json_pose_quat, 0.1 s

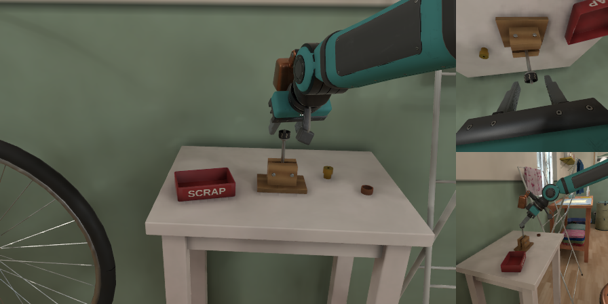R 608 422 947, 56 43 -70, -61 79 0, 50. Camera -163 184 1214, 83 41 -38, 45 -90 1
{"arm": {"position": [0.608, 0.422, 0.947], "rotation": [0.365, -0.297, 0.874, 0.125], "gripper": 0.050}}

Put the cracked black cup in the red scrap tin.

{"arm": {"position": [0.613, 0.425, 0.940], "rotation": [0.365, -0.297, 0.873, 0.125]}}
